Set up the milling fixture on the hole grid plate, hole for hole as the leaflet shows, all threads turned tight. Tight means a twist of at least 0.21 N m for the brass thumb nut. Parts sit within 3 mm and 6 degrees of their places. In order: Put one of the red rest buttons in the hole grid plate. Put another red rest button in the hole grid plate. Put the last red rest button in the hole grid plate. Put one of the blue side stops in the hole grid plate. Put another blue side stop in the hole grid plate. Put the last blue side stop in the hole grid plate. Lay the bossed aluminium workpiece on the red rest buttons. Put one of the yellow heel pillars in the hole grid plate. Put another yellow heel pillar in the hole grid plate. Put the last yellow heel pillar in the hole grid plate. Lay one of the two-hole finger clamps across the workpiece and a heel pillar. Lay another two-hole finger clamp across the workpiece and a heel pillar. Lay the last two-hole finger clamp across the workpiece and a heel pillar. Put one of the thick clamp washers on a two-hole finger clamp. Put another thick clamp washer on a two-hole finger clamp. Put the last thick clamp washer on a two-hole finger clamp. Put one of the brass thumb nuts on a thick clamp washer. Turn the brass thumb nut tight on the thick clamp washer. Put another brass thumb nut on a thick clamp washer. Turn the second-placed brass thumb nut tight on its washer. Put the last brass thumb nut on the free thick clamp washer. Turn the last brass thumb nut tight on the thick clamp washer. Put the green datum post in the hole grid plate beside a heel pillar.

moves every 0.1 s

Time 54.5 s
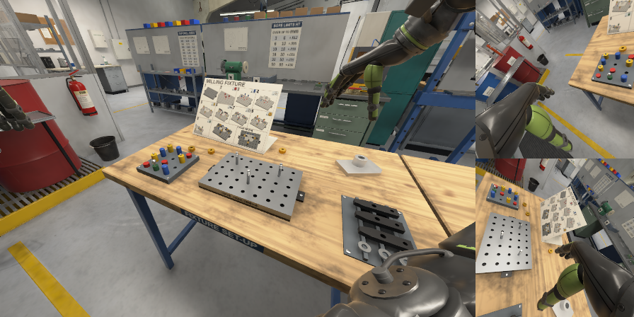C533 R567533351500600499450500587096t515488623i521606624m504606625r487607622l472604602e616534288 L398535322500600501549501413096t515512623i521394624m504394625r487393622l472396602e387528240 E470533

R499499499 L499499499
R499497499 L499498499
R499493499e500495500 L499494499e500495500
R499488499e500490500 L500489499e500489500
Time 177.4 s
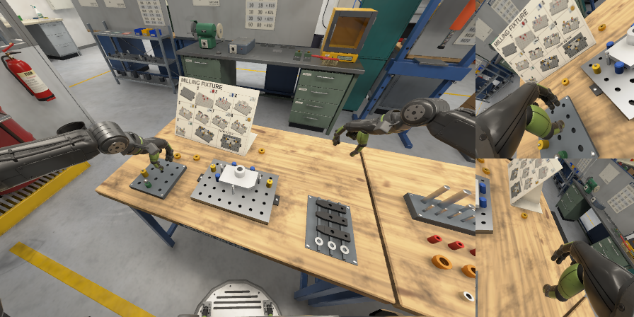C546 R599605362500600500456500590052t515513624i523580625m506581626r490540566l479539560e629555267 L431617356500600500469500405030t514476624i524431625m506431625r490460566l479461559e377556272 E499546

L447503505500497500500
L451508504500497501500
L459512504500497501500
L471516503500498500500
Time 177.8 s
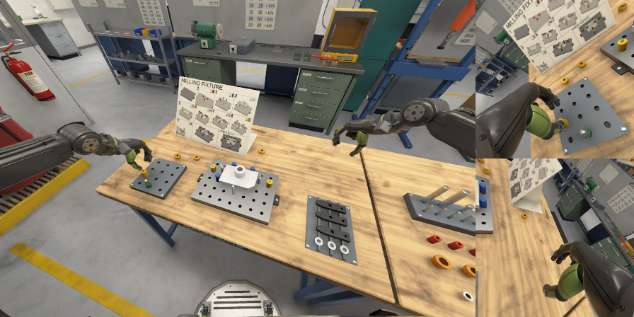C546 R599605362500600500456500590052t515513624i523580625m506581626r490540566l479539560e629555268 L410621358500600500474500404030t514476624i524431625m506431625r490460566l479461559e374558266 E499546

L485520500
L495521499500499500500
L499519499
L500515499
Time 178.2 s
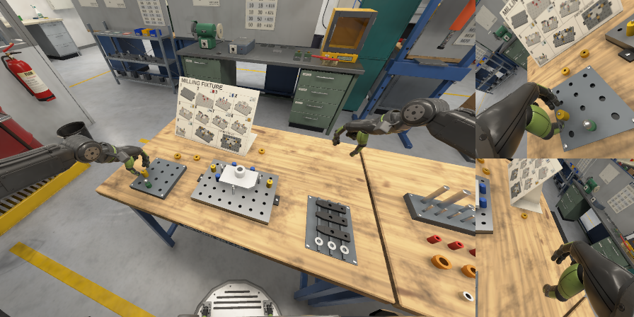C546 R599606362500600500456500590052t515513624i523580625m506581626r490540566l479539560e629555267 L406630359500600499475499403030t514476624i524431625m506431625r490460566l479461559e374561267 E499546

L501509499
L500505499
L500502499
hold
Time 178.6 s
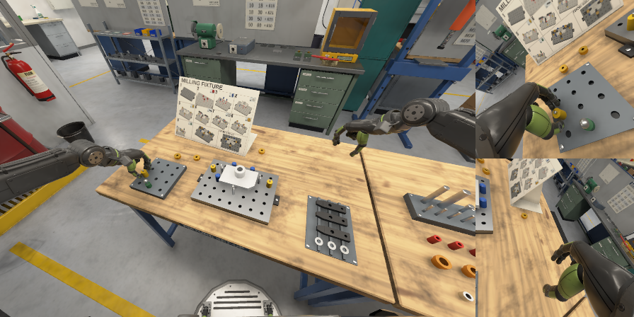C546 R599606362500600500456500590052t515513624i523580625m506581626r490540566l479539560e629555267 L406633359500600500475500403030t514476624i524431625m506431625r490460566l479461559e374562267 E499546

hold
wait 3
L501499499
hold
hold
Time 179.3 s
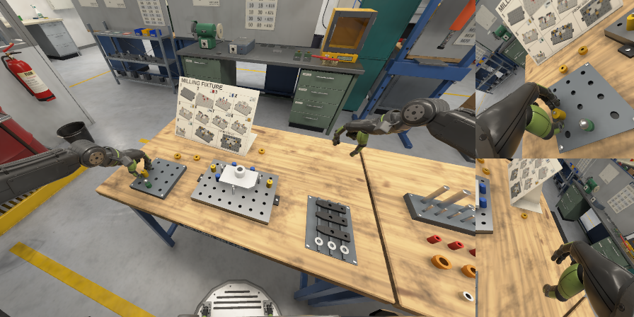C546 R599606362500600500456500590052t515513624i523580625m506581626r490540566l479539560e629555267 L406634359500600500475500403030t514476624i524431625m506431625r490460566l479461559e374562267 E499546

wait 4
Lt501495500i500505500m500505500
hold
Li500505500m500505500
Lt500496500i500505500m500505500
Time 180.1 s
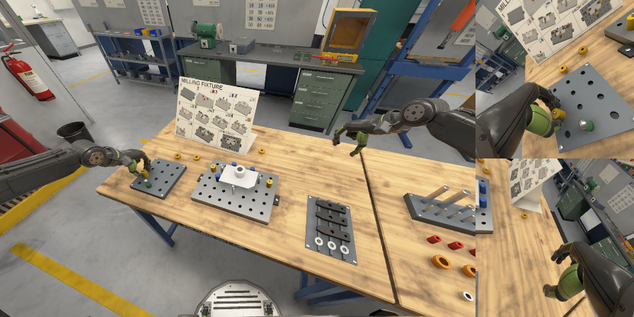C546 R599606362500600500456500590052t515513624i523580625m506581626r490540566l479539560e629555267 L406634359500600500475500403020t515471624i524436625m506436625r490460566l479461559e374562267 E499546

Li500505500m500505500
Lt500499500i500505500m500505500
Li500502500m500501500
L500499499t500492498i499503499m500504498r500500499l500500499
Lt501483495i499506497m500507496r500500497l500500497
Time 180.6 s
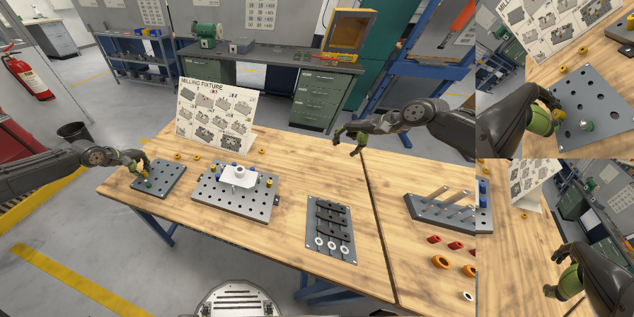C546 R599606362500600500456500590052t515513624i523580625m506581626r490540566l479539560e629555267 L406633359500600500475500403016t515470624i524440626m506439626r490460566l478461559e374562267 E499546

Lt502479493i498509496m499509495l501500497
L500496499r500500497e500497500
L500491499501500500500i498509497m499510496r500500497l501499498e500495501
L502485499501499500500l501499498
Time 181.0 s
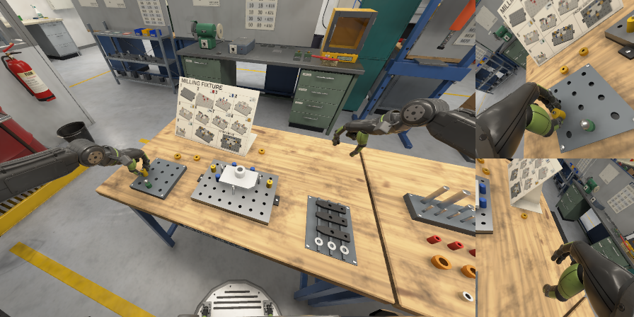C546 R599606362500600500456500590052t515513624i523580625m506581626r490540566l479539560e629555267 L406632359500600500475500403013t515469624i523440625m505440625r490460562l479460556e374561267 E499546

L506480497500496500500r500500497l500500498
L515479494500493500500r500500497l500500498
L528482489500491501500
L539486485500489501500t501481494r500499497l500499498
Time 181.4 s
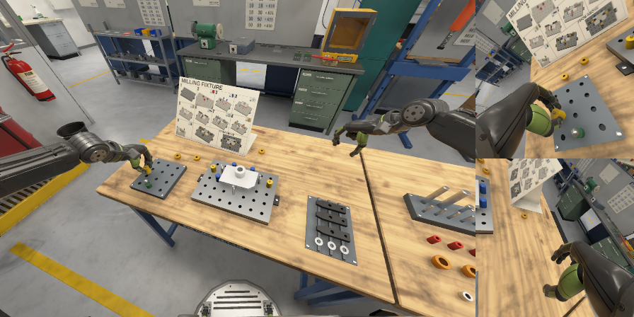C546 R599606362500600500456500590052t515513624i523580625m506581626r490540566l479539560e629555267 L415624355499600500486500401013t515468624i523440625m505440625r491460559l479460553e374559266 E499546

L546489483500489500500
L549492482500488500500
L549495482500487500500r499499499l500499499e513498526
L550495482500485500500
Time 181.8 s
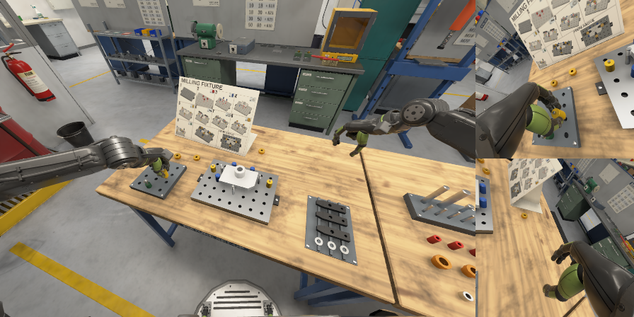C546 R599606362500600500456500590052t515513624i523580625m506581626r490540566l479539560e629555267 L437621348499600500505500400013t515468624i523440625m505439625r490459557l478459552e377558273 E499546

L550495482500483500500
L550495481500482500500r500498499
L550495481500482500500
L550496481500482500500e547502545
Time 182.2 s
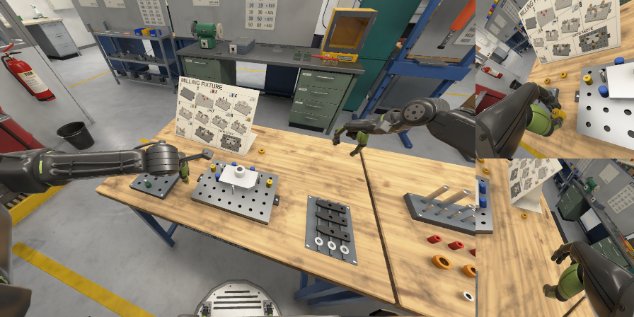C546 R599605362500600500456500590052t515513624i523580625m506581626r490540566l479539560e629555267 L459619339500600501532501405013t515468624i523440625m505439625r490457556l478458551e391560291 E499546

L550496481500483500500e552502542
L549495481500485500500e557502537
L549496481499487500500e558494531
Re499501502 L546498482499489500500e560483526
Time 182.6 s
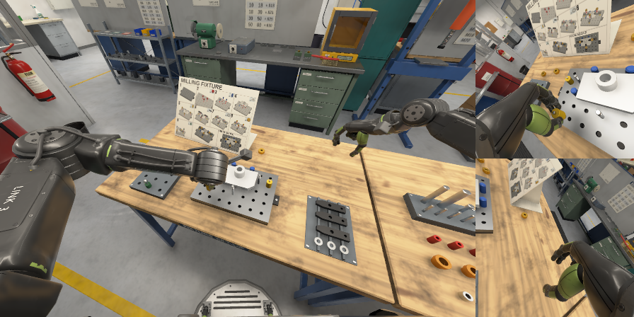C546 R599606362500600500456500590052t515513624i523580625m506581626r490540566l479539560e629556267 L481619331500600500552500414013t515468624i523440625m505439625r490457556l478458551e415561307 E499546

Re500503502 L544501484500489500500e561479519
L535508486500489500500e553491512
L524509490501490500500e538494507
Re499498502 L512514494500493500500e524501503
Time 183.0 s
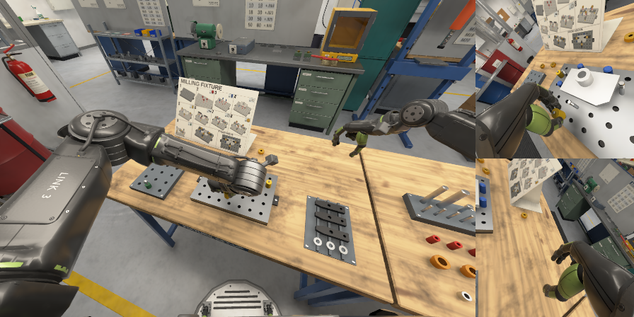C546 R598607362499600500456500590052t515513624i523580625m506581626r490540566l479539560e628557267 L495623326499600501564501424013t515468624i523440625m505439625r490457556l478458551e436555313 E499546

L503514498e511504501
L498513498e503509501
Re499499502 L499506499t500482494e502504501
L499505499
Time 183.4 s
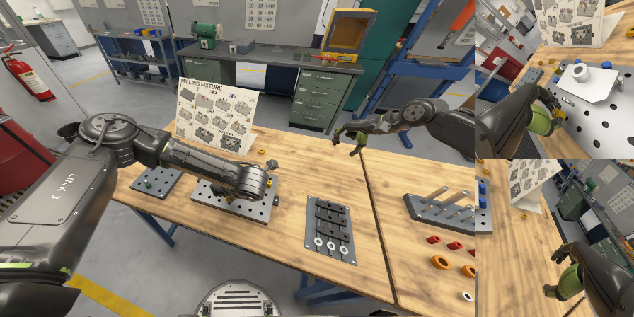C546 R599606362500600500456500590052t515513624i523580625m506581626r490540566l479539560e629555267 L495628326499600500565500424013t515468624i523440625m505439625r490457556l478458551e440556314 E499546

hold
hold
hold
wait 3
L498499499
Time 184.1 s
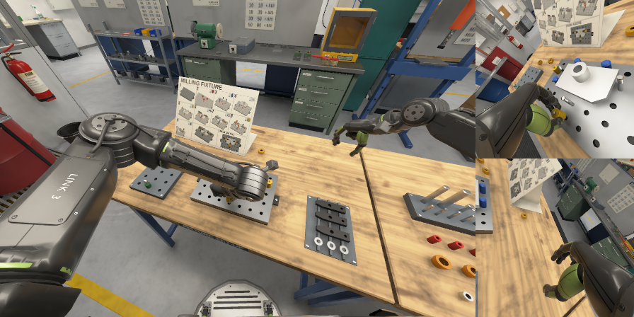C546 R599606362500600500456500590052t515513624i523580625m506581626r490540566l479539560e629555267 L495628326499600500565500424013t515468624i523440625m505439625r490457556l478458551e440556314 E499546

hold
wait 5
L499499499
L500501498
L500502498
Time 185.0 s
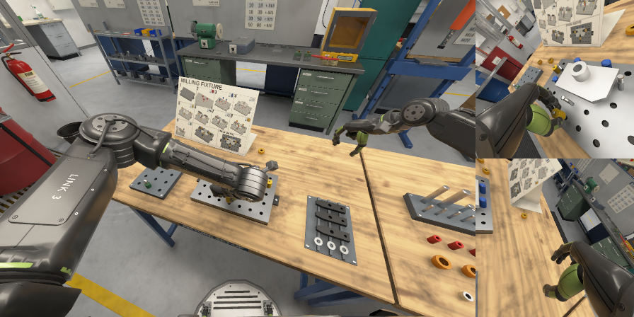C546 R599606362500600500456500590052t515513624i523580625m506581626r490540566l479539560e629555267 L495628326499600500565500424013t515468624i523440625m505439625r490457556l478458551e440557314 E499546

L499502499
L499502499
L499501499
L499501499
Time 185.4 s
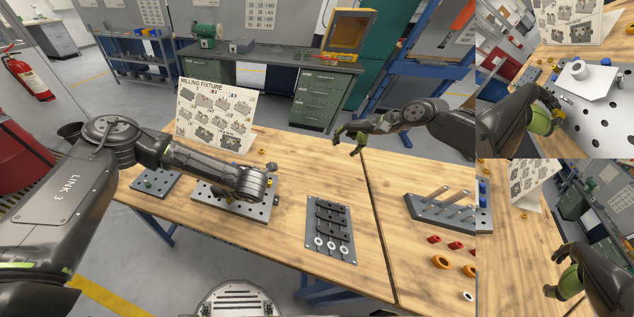C546 R599606362500600500456500590052t515513624i523580625m506581626r490540566l479539560e629555267 L495629326499600500565500424013t515468624i523440625m505439625r490457556l478458551e440557314 E499546

L499501499
L499502499
L499502499
L499502499
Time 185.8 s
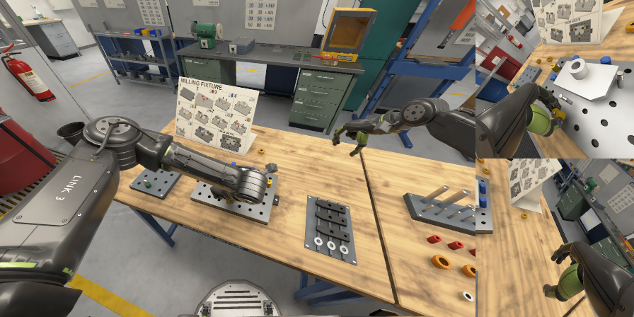C546 R599606362500600500456500590052t515513624i523580625m506581626r490540566l479539560e628555267 L495631326499600500565500424013t514468624i523441625m505439625r490457556l478458551e440558314 E499546

L499503499
L499504499
L499504499
L499503499
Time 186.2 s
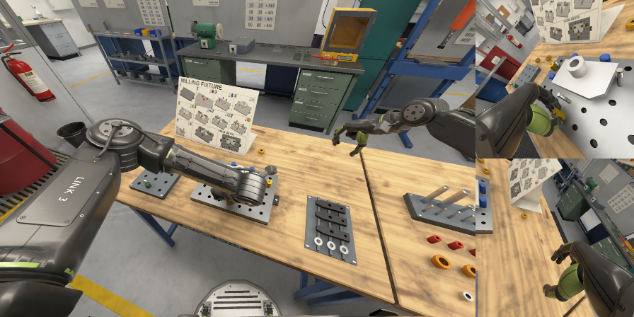C546 R599606362500600500456500590052t515513624i523580625m506581626r490540566l479539560e629555267 L495633326499600500565500424013t514468624i523441625m505439625r490457556l478458551e440560314 E499546

L499501499
hold
hold
L499499499
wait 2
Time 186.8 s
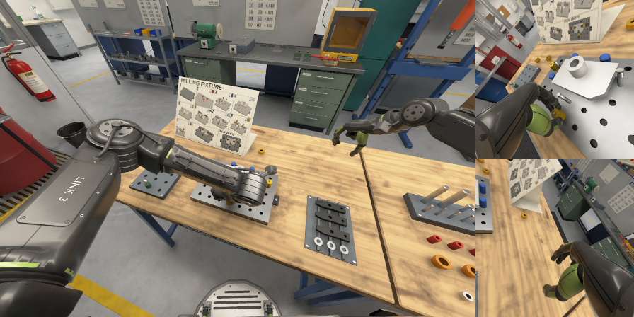C546 R599606362500600500456500590052t515513624i523580625m506581626r490540566l479539560e628555267 L495633326499600500565500424013t514468624i523441625m505439625r490457556l478458551e440560314 E499546

hold
L499499499
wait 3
Lt501487496i499506498m500508496
Lt500496499i500502499m500502499
Lt500501500i500499500m500499500
Lt500503500i500496500m500497500
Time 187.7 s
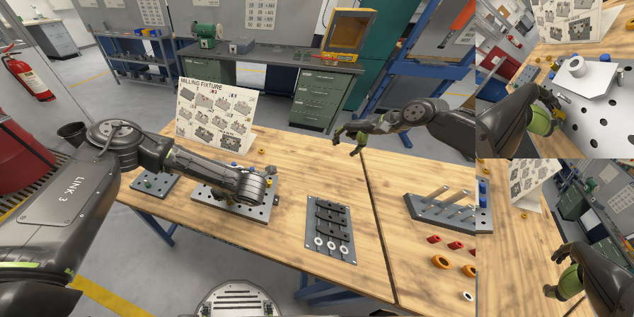C546 R599606362500600500456500590052t515513624i523580625m506581626r490540566l479539560e629555267 L495633326499600500565500424015t514470624i524440625m505438626r490457556l478458551e440560314 E499546

Lt500505500i500494500m500494500
Lt501507500i500492500m500492500r500501502l500502504
Lt501504500m501495500r500502506l500501503
Lt501501500i500497500r500502504l501502506
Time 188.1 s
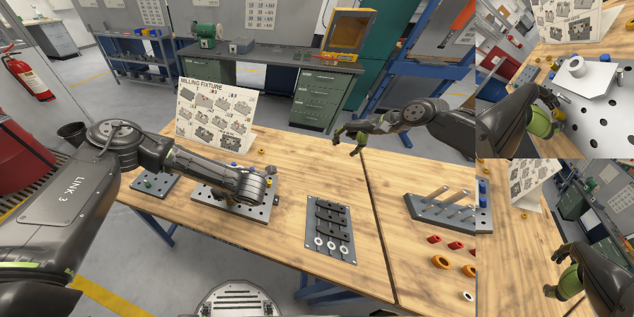C546 R599606362500600500456500590052t515513624i523580625m506581626r490540566l479539560e628555267 L495633326499600500565500424029t515476624i523432625m506431626r490458558l478460554e440560314 E499546

R498499497500499500500 L499497499r500502506l501501504
R496501489500495500500 L499490499r500501505l501501504
R494504479500489500500 L498482499500501499500l500500502
R492507469500481500500 L495477500500504499500l500500502
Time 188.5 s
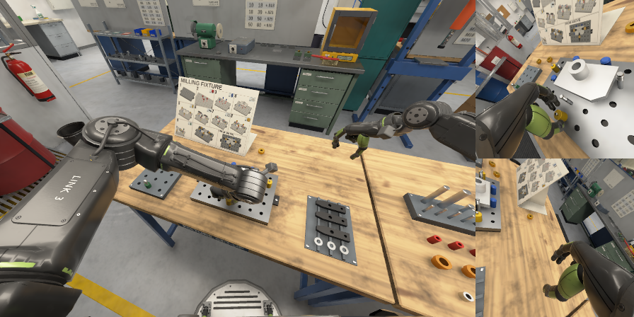C546 R597607357500600500449500586052t515513624i523580625m506581626r490540566l479539560e630556264 L495629326500600500565500424029t515475624i523431625m506431626r490460565l479461559e439557313 E499546

R490510463500473500500 L490476501500507500500r500500501
R490510462500468500500 L477478505500512500500
R491509465500466500500 L464481509500516500500e452478488
R490509468499465500500 L454484511500517500500e444479481
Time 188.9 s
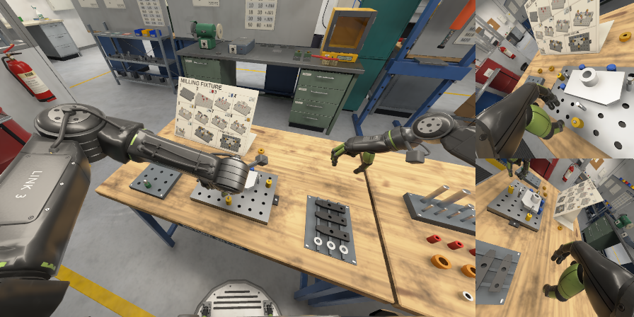C546 R594611342500600501416500555052t515513624i523580625m506581626r490540566l479539560e632558258 L485619329500600500551500414029t515475624i523431625m506431626r490460566l479461560e424549311 E499546

R491508469499465500500 L450487511500517499500e438484473
R492507471500466500500 L449488512500519499500
R493508471500465500500 L449490511499522500500
R493507471499465500500 L449490511500524500500
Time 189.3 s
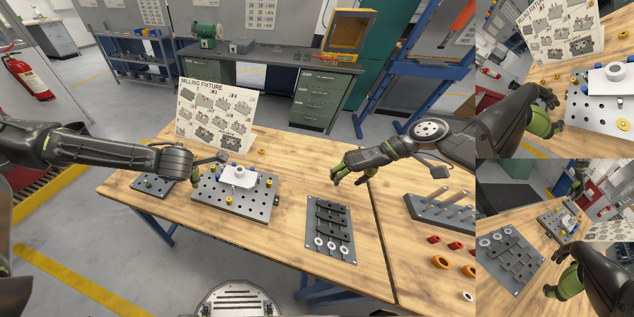C546 R591616329500600501400500505052t515513624i523580625m506581626r490540566l479539560e632559259 L464615334500600500523500403029t515475624i523431625m506431626r490460566l479461560e396544295 E499546

R493508470499465500500 L448490512500525500500
R491510467499466499500 L448490512500525500500e456502443
R490511463499466499500 L448490512500524500500e467503448
R490512462499466500500 L449490512500522499500e476505455
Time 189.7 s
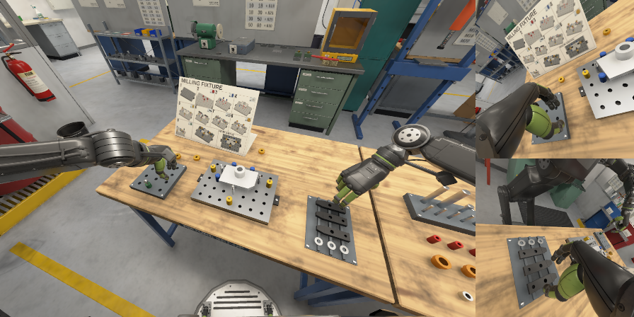C546 R587620315500600500411500454052t515513624i523580625m506581626r490540566l479539560e632560260 L441610340500600500486500401029t515475624i523431625m506431626r490460566l479461560e377546271 E499546

R492514464500466500500e499501504 L451490512500520499500
R493515468500466500500e498500506 L457490511501515500500
R494514473499468500500 L465492509501511500500
R495515480499472499500 L475495506500507501500
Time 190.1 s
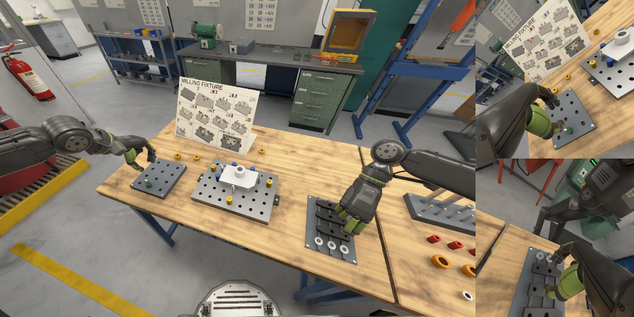C546 R584627301500600500446500416052t515513624i523580625m506581626r490540566l479539560e631561262 L422607346501600500463501407029t515475624i523431625m506431626r490460566l479461560e372548260 E499546

R497513488500479499500 L483496503500504501500
R499512493500487500500 L489497501
R500511496499493500500 L494498500500501500500
R500508498 L498498499500501500500
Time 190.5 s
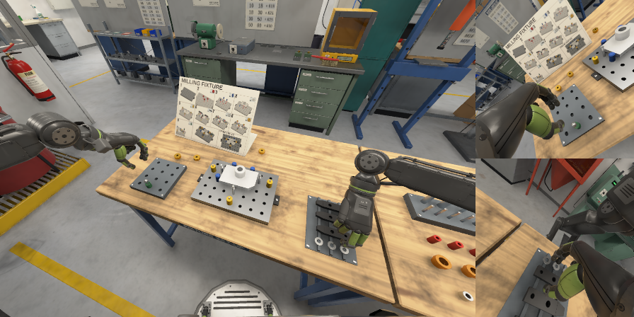C546 R584632297500600500467500406052t515513624i523580625m506581626r490540566l479539560e630563265 L417606347500600500459500409029t515475624i523431625m506431626r490460566l479461560e371548258 E499546

R500505499 L499499499
hold
R500500500
hold
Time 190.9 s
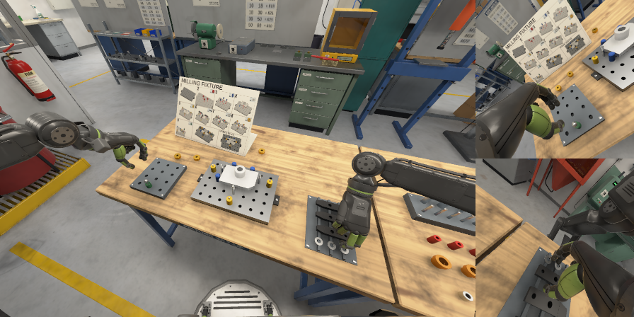C546 R583634297500600500467500406052t515513624i523580625m506581626r490540566l479539560e630564266 L417606347500600500459500409029t515475624i523431625m506431626r490460566l479461560e371549258 E499546

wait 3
L501499499
L502499499
hold
hold
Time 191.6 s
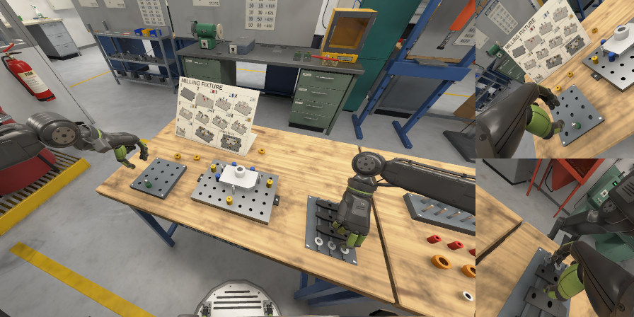C546 R583634297500600500467500406052t515513624i523580625m506581626r490540566l479539560e630564266 L417606347500600500459500409029t515475624i523431625m506431626r490460566l479461560e371549258 E499546

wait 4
Rt500510500i500490500m500489500
Rt501508500i500496500m500496499l500500499
Rt500503500i500497500m500496500l500501500
Rt500503500i500496500m500496500l500501500
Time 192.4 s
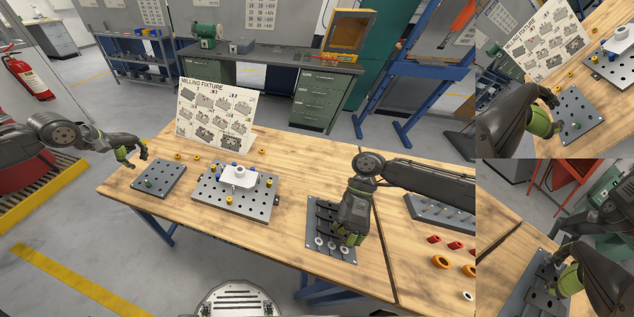C546 R583634297500600500467500406040t515520624i524575625m506575625r490540566l479539559e630564266 L417606347500600500459500409029t515475624i523431625m506431626r490460566l479461560e371548258 E499546

Rt500503500l500500501
Rl500499500
Rt501509498i500495499m500495498r500500499l500500499
Rt501519495i499490498m500491497r500500497l501500497
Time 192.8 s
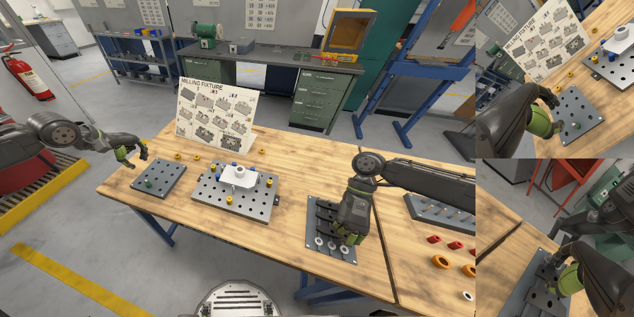C546 R583634297500600500467500406030t515524624i524570625m506570625r490540566l478539560e630564266 L417606347500600500459500409029t515475624i523431625m506431626r490460566l479461560e371548258 E499546

Rt500499500i500501500m500501500r500500501l501500500
Ri500503501m500503502r500500501l500500501
Rm500505502
hold
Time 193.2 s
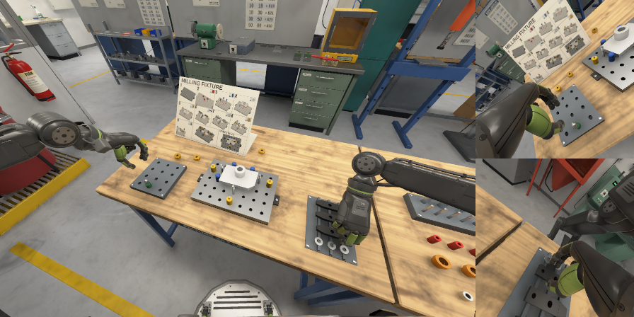C546 R583634297500600500467500406029t515525624i523569625m506569625r490540566l479539559e630564266 L417606347500600500459500409029t515475624i523431625m506431626r490460566l479461560e371548258 E499546

hold
R498505499
R495511498501499500500
R496512499
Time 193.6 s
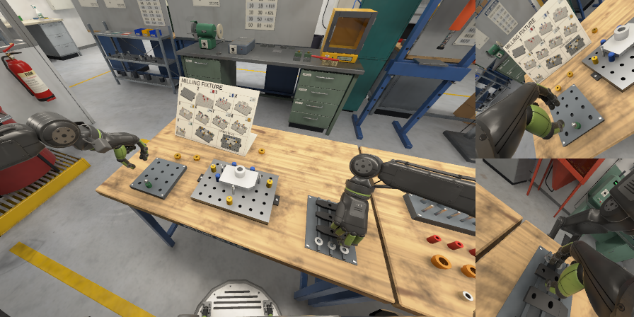C546 R582637297500600500467500405031t515523624i523569626m506570625r490540566l478539560e629565267 L417606347500600500459500409029t515475624i523431625m506431626r490460566l479461560e371549258 E499546

R499509499
R501507499
R500505499
R500502499
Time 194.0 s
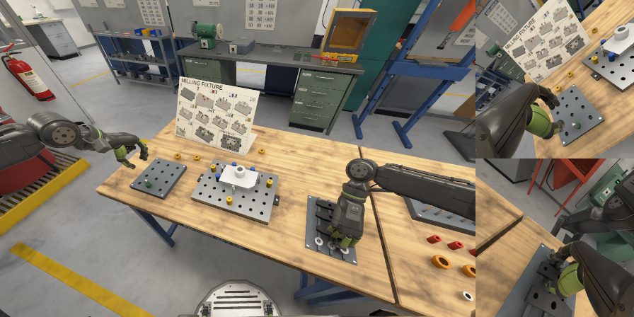C546 R582640297500600500468500405031t515523624i523569625m506570625r490540566l478539560e629566268 L417606347500600500459500409029t515475624i523431625m506431626r490460566l479461560e371549258 E499546

Ri500501500
hold
hold
Ri500501500
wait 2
Rt500504501i500497501m500495500
hold
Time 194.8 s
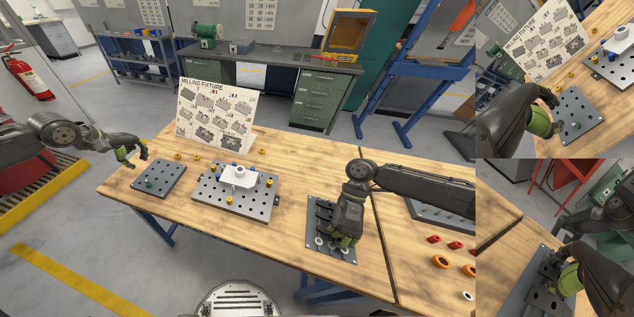C546 R582640297500600500468500405030t515524624i524569625m506569626r490540566l478539560e629566268 L417606347500600500459500409029t515475624i523431625m506431626r490460566l479461560e371549258 E499546

Rt500505500i500496500m500494500
Rt500500499i500493500m500494500
Rm500497499
Ri500494500m500500499
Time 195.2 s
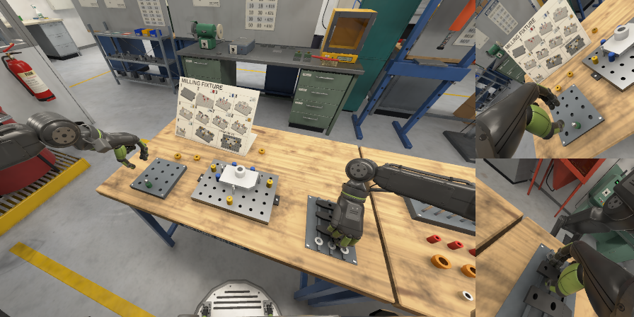C546 R582640297500600500468500405024t515525624i524565626m506563626r490540566l478539560e629566268 L417606347500600500459500409029t515475624i523431625m506431626r490460566l479461560e371549259 E499546

Ri500492499
Ri500492499
Rt501509499i499493498m500495499r500500499l501500499
Rt502520495i498491496m499491497r500500497l501500497
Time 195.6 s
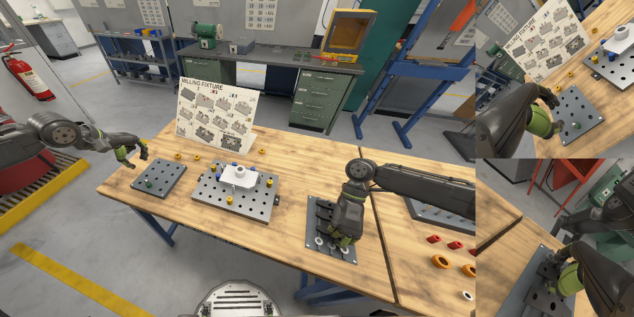C546 R582640297500600500468500405023t515524624i525561626m506563625r490540566l479539559e629566268 L417606347500600500459500409029t515475624i523431625m506431626r490460566l479461560e372548259 E499546

Rt503528491i497487494m499488495
Ri497487495r500500497
R501498499i497486496m500489496r500500497l501500498
R500493499t503525492l501500498
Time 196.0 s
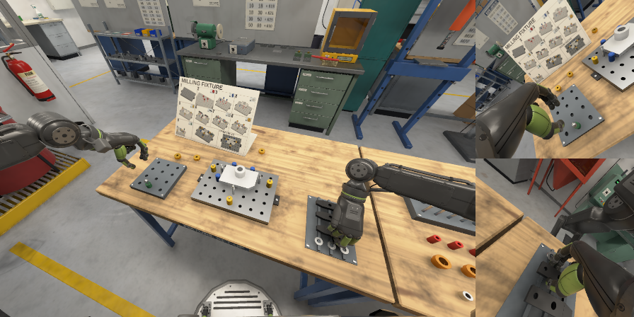C546 R582640297500600500468500405020t515527624i524562626m506562625r490540562l479539556e629566268 L417606347500600500459500409029t515475624i523431625m506431626r490460566l479461560e371548258 E499546

R497485501500505501500i498485495r500500497l500500498
R492477504500513501500m499488495r500500497l500500498
R482474510500520500500
R470476517500525500500r500501498l500501498e497493509
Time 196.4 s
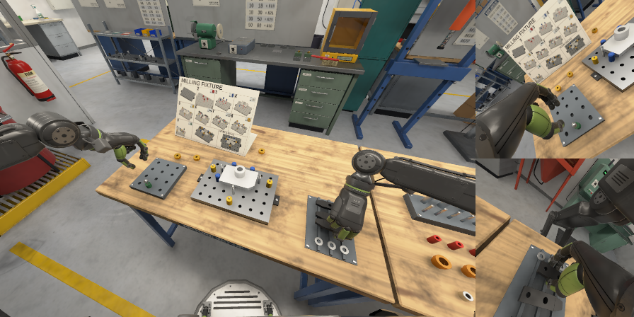C546 R578632300500600500451500413020t515526624i524562626m506562625r490540559l479539554e629564267 L417606347500600500459500409029t515475624i523431625m506431626r490460566l479461560e371549258 E499546

R462480523500527500500
R459484526501526500500
R457487526501528501500m499488494r500501499l500501499
R458488525501531501500
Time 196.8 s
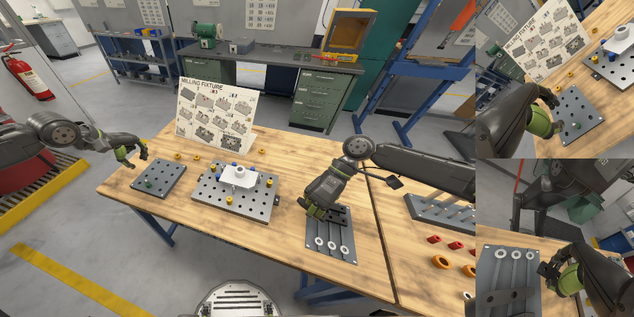C546 R560625311500600500420500440020t515526624i524562626m506562625r490541557l478541552e626563274 L417606347500600500459500409029t515475624i523431625m506431626r490460566l479461560e371548258 E499546

R460489524501534501500
R461490523501535501500r499501499l500501499e494495511
R462490523501536501500
R463491522501536501500
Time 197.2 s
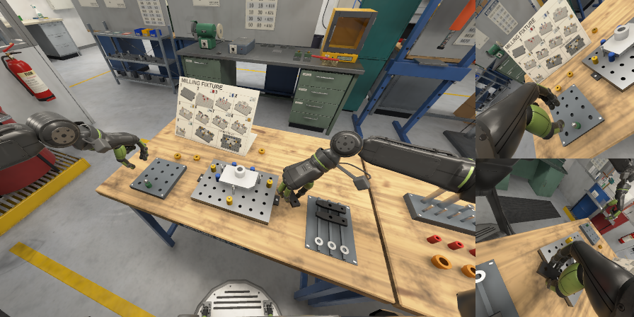C546 R543621322500600499401500489020t515526624i524561626m506562625r490542556l478542551e623561280 L417606347500600500459500409029t515475624i523431625m506431626r490460566l479461560e371549258 E499546

R465492521501535500500
R467492520501534500500
R468491520502533501500
R468491519502533501500
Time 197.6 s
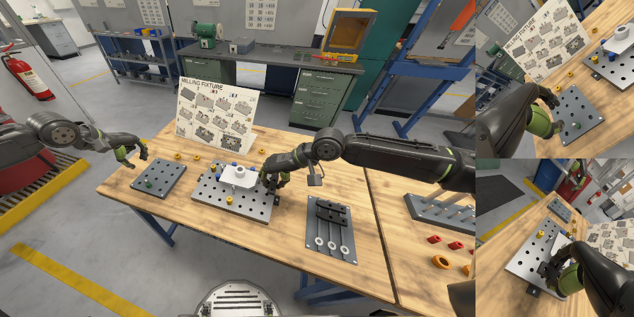C546 R528618331500600499408501539020t515526624i524561626m506562625r490542556l478542551e617559288 L417606347500600500459500409029t515475624i523431625m506431626r490460566l479461560e371548258 E499546

R467490520502533500500e473503528 Le500501501
R465491521502534500500
R463490523502536501500
R462489524502536501500
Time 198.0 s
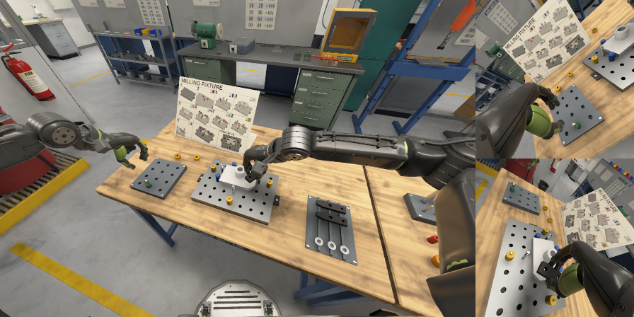C546 R513615340500600499440501580020t515526624i524561626m506562625r490542556l478542551e602560301 L417606347500600500459500409029t515475624i523431625m506431626r490460566l479461560e371549258 E499546

R461489525501535500500
R458490525501533500500e435496529
R457492526501531500500e431495523
R458497527501532499500
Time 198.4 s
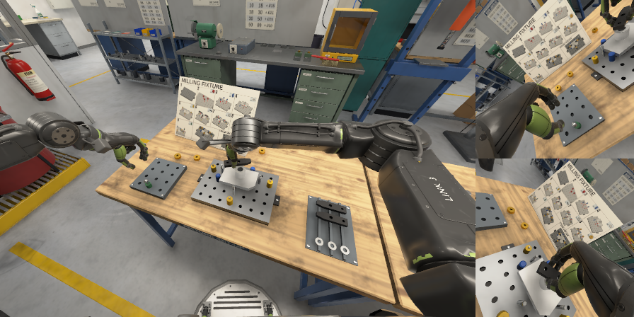C546 R495611352499600499486501599020t515526624i524561626m506562625r490542556l478542551e575559313 L417606347500600500459500409029t515475624i523431625m506431626r490460566l479461560e372549258 E499546

R462503524501532499500
R471511517502529500500
R483517510502523500500
R493517504501514499500
